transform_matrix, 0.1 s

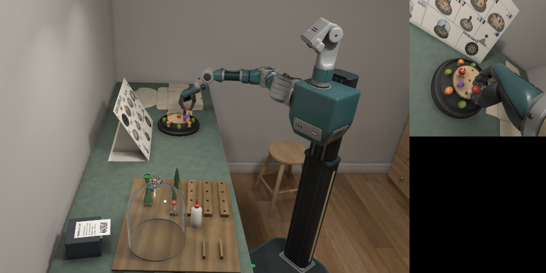R 131 -739 116, 0 0 -100, 73 -68 0, 17, tips 15 30 124, 24 62 125, 7 62 125, -10 42 57, -22 41 52. Base. Camera 1236 729 965, -57 -67 -49, -78 62 6
matrix: 0.678 0.735 -0.003 0.131 0.735 -0.678 -0.001 -0.739 -0.003 -0.001 -1.000 0.116; gripper: 0.017; thumb: 0.015 0.030 0.124; index: 0.024 0.062 0.125; middle: 0.007 0.062 0.125; ring: -0.010 0.042 0.057; little: -0.022 0.041 0.052
base: 0.000 0.000 0.000

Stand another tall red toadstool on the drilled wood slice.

matrix: 0.678 0.735 0.001 0.130 0.735 -0.678 -0.003 -0.739 -0.002 0.003 -1.000 0.112; gripper: 0.002; thumb: 0.016 0.036 0.122; index: 0.023 0.058 0.124; middle: 0.006 0.058 0.123; ring: -0.010 0.041 0.057; little: -0.021 0.040 0.052
